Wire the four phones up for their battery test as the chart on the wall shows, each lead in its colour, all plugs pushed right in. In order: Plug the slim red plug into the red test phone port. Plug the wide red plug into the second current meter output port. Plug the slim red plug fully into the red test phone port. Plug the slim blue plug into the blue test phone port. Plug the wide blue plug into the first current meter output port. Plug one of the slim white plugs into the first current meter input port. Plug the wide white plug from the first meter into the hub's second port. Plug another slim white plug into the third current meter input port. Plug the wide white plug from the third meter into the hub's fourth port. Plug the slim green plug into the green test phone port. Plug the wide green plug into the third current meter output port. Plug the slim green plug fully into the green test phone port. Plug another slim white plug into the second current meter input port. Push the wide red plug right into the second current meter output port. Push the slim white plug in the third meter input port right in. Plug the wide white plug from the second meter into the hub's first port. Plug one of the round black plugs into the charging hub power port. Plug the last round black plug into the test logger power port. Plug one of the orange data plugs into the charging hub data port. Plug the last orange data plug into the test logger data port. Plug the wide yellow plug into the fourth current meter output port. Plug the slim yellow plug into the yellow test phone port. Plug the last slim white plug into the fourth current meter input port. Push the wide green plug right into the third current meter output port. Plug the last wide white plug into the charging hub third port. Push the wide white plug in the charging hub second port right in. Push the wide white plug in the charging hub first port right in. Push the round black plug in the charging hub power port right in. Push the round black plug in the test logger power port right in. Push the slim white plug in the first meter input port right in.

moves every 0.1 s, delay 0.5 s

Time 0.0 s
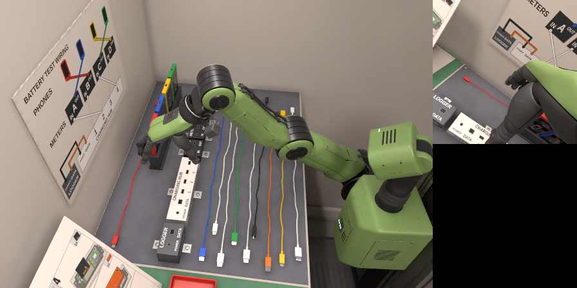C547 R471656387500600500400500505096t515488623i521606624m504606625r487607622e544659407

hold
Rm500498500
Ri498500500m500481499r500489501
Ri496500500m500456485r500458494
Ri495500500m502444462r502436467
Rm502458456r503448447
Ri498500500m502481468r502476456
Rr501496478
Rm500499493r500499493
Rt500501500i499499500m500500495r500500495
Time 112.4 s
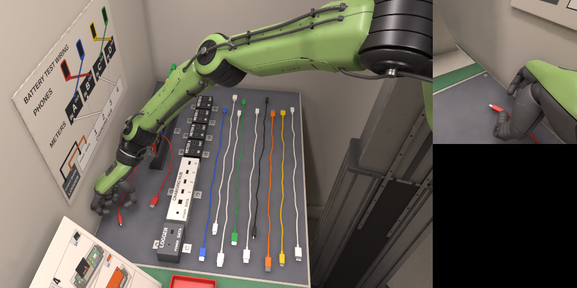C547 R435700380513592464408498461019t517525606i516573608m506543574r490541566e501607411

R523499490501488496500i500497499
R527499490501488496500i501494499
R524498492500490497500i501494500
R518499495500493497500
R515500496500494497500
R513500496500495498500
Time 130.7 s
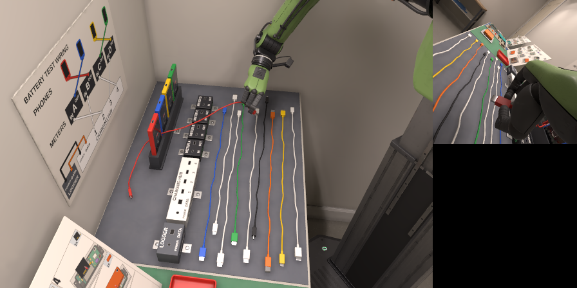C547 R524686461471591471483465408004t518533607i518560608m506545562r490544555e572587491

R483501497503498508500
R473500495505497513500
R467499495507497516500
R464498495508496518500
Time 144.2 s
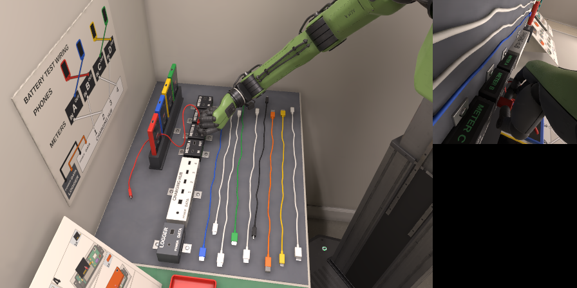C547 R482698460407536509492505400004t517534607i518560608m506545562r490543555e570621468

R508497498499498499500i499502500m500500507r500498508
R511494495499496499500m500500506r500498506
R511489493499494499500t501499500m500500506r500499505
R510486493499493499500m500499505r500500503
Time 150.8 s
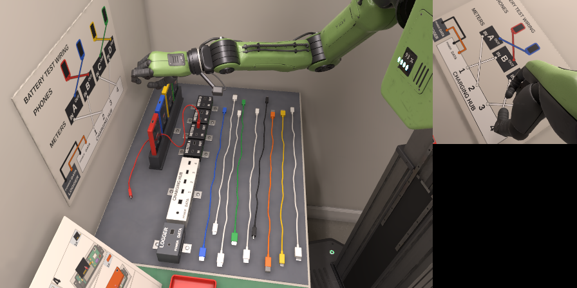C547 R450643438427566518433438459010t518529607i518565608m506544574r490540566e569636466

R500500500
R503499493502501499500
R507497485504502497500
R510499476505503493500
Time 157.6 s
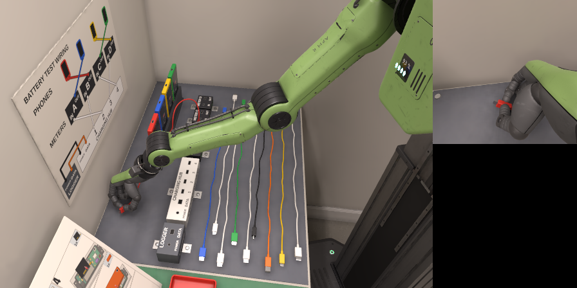C547 R436706385491585449419523553000t518536606i520554608m507545563r490543556e530636409

R499499500498506495500
R500500501500500500500
R501501501503493504500
R501503502505489507500
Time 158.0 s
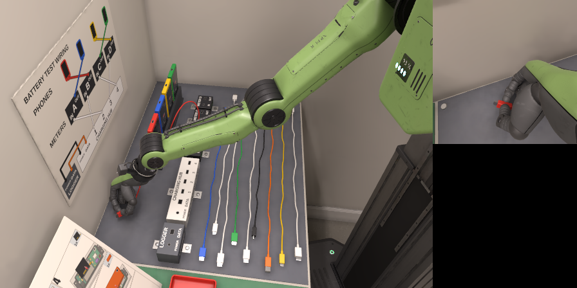C547 R436705381490580441433538564000t518536606i520554608m507545563r490543556e526632407

R501502501506488508500
R502503501506487508500
R501501501507488509500
R501501502507488509500
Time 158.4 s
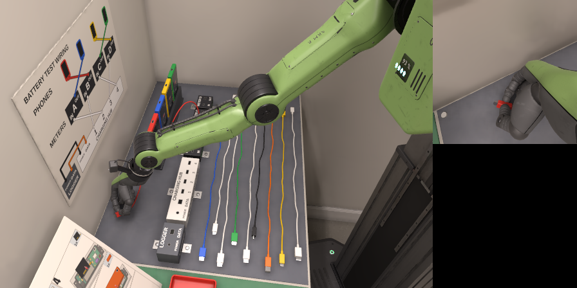C547 R435705381489578439442545568000t518536606i520554608m507545563r490543556e523629407

R501502501507488508500
R501503499508488506500
R500503499508487506500
R500502499507489506500
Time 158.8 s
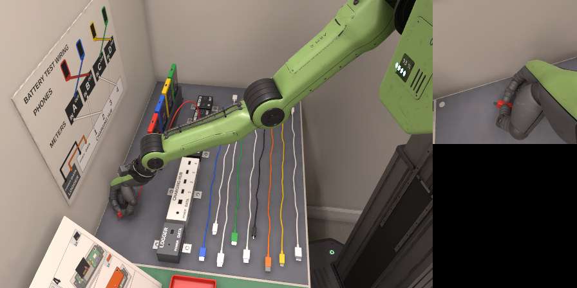C547 R436706382491582444427533560000t518536606i520554608m507545563r490543556e527633408

hold
hold
R500500500500500500500
hold
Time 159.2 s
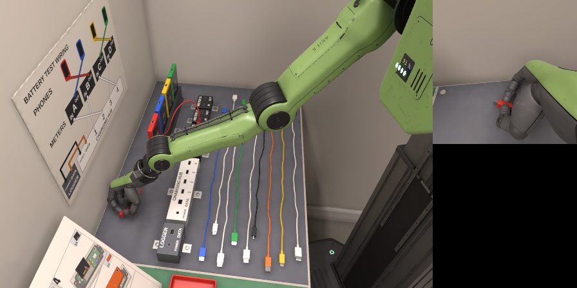C547 R436707383491587451414518548000t518536606i520554608m507545563r490543556e530635408

Rt501504498i500495497
R500501499t500501500i500499500
Rt500499500i500501500
R500501500t500497500i500503500
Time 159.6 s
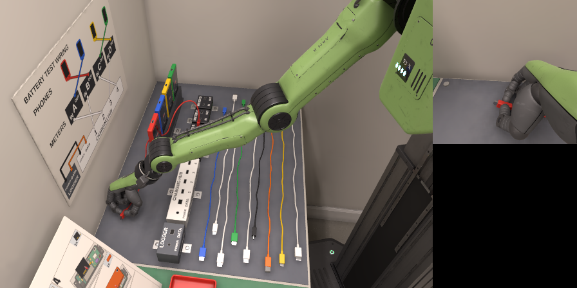C547 R436708383491589456409511540000t518536606i520554608m507545563r490543556e531636408

R500499500t500496501i500504500
R500495500t500494501i500509499m500500502r500499502
R501491502t500497500i499507500m500499506r500499505
R503487506501500500500r500498506
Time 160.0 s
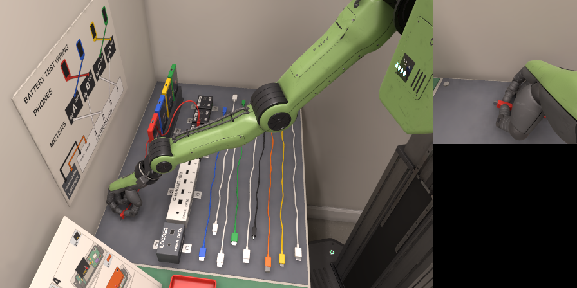C547 R436708382491589456409510540000t518535606i519554608m507545563r490543556e530636408

R505488509t500501499m500500506r500498506
R504493506t500501500i499500500m500500506r500499505
R501498502500500500500
Rr500500502
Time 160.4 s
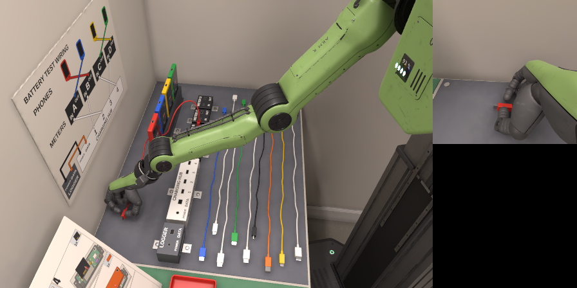C547 R436707383491589456409511540008t518530607i520561608m507545564r490542557e531636408

hold
Rr500500501
hold
hold
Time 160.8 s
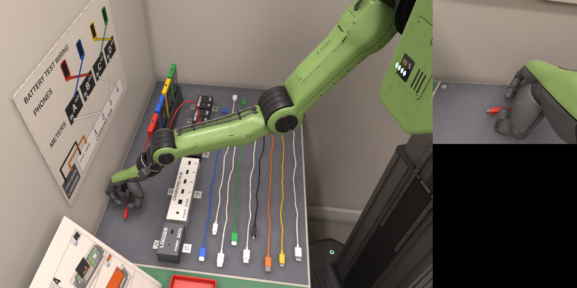C547 R438703385491590457409510540009t518530606i518564608m507544572r490540564e535640410

hold
R500501497503496501500
R500502495505492502500
R501502493507490503500
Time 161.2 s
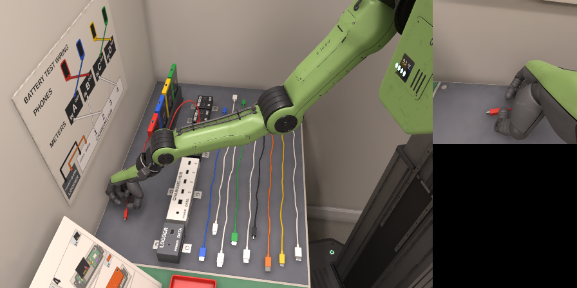C547 R437703385491590457409510540008t518530607i518564608m507544574r490540566e535640410

R501502494507489502500
R501502494507490502500
R500502494506491503500
R501506496504494502500
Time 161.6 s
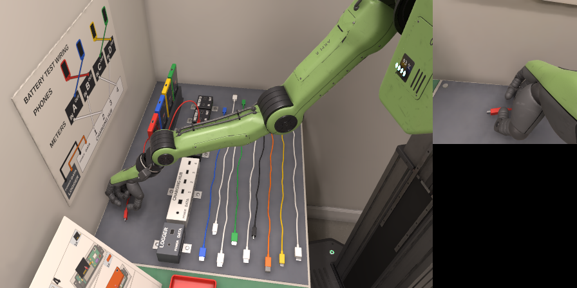C547 R437703385492591459407508537008t518530607i518564608m507544574r490540566e535639410

R501507498
R500505499
hold
hold
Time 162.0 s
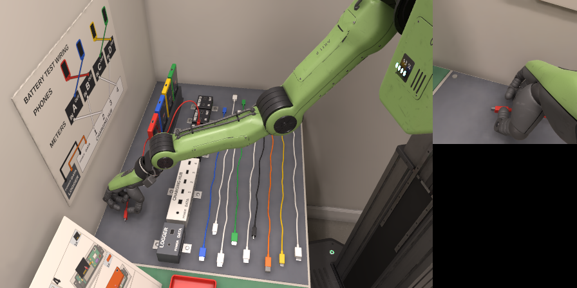C547 R438704382494594467403502523008t518530607i518564608m507544574r490540566e534639409

hold
Rt500504500i501496500
R499500500t500502499i500498499
R497500500t500504498i500496498m500500498r500500498
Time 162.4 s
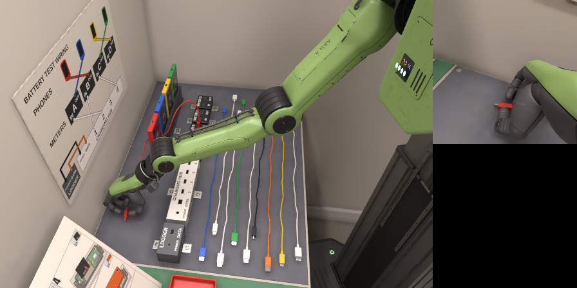C547 R438707382494595470402500519008t518530607i518564608m507544574r490540566e533638408

R495499500t500499500i500499500m500500501r500501500
R495500499t500501499i501497499m499500500r500500499
R495501499t500501501i500499501m499500502r500500501
R496501499t500501500i500499500m499500500
R497502500t500504499i500496499m500500498r500500498
R498503500t500507497i501493497m501500497r500500497
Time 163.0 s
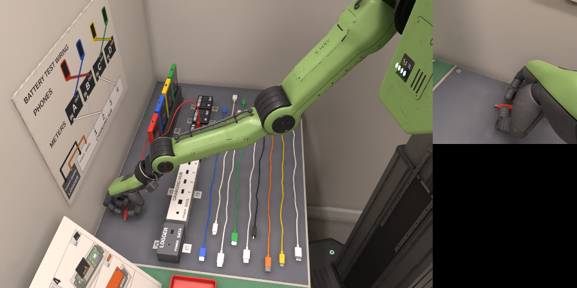C547 R437707382494595469402500519004t518533606i518561607m507544573r490540566e532637408

R498503501t500506498m501500497
Rt499498502i499503502m500500502r500500502
R500502500t499494504
Rt499493504
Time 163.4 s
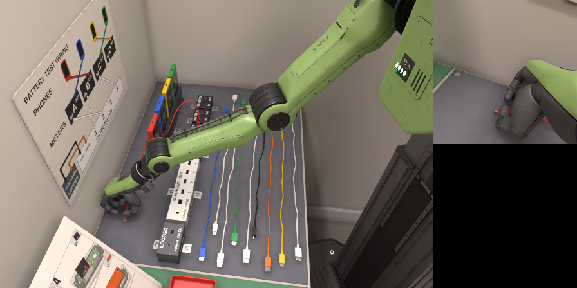C547 R435707381494595469402500520002t518534606i518559607m506544574r490540566e529635407

Rt499493504
Rt499494504i500501500
Rt499494504
hold
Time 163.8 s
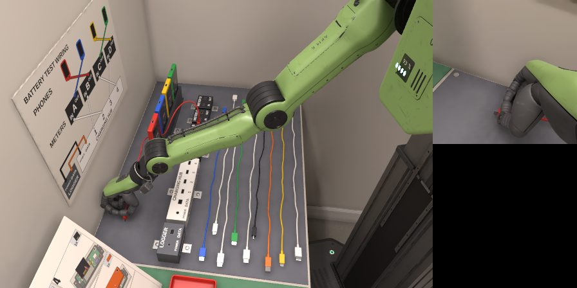C547 R434707381494595470402500520000t518540603i519554606m507543571r490540563e528634407

R502504500
hold
hold
R503501502
R505498503501500499500
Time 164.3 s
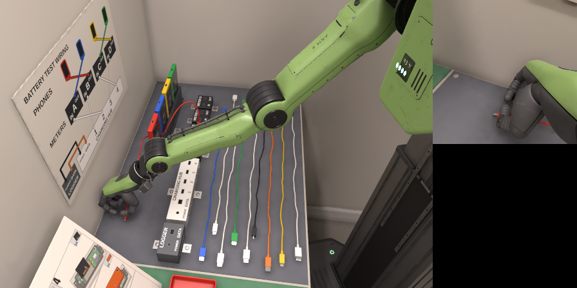C547 R434706381493595470402499520001t518535606i518559608m506544574r490540566e527633407

R508498503
R510498502500500500500
R509500501t500501500
R504502500t500503499
Rt501504498
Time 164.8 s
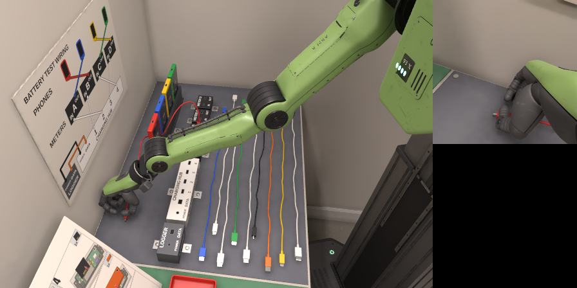C547 R434706382494595470402500520003t518533607i518559608m506544574r490540566e528634407

hold
hold
hold
R501500502
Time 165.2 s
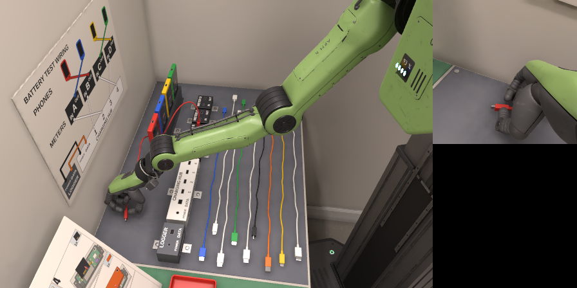C547 R438706383494595470402500520005t517531608i518559608m506544574r490540566e533638408

R500501503
R500502503
R500502501500500500500
R502501500
